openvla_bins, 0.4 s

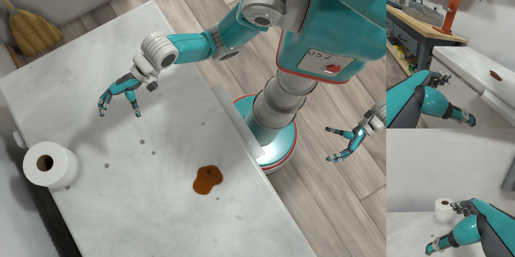R -159 -33 828, -9 88 47, -99 -4 -12, 63, tips 10 -8 81, 14 69 82, 3 70 83, -8 70 80, -19 69 68. L 354 40 988, -95 3 31, -1 -100 9, 63, tips 10 8 81, 14 -69 82, 3 -70 83, -8 -70 80, -19 -69 68. Camera 1865, -1 -23 -97

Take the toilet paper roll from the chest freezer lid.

128 128 128 128 128 128 255 128 128 128 128 128 128 128 128 128 128 128 128 128 128 128 128 133 153 128 128 128 255 128 128 128 128 128 128 128 128 128 128 128 128 128 128 128
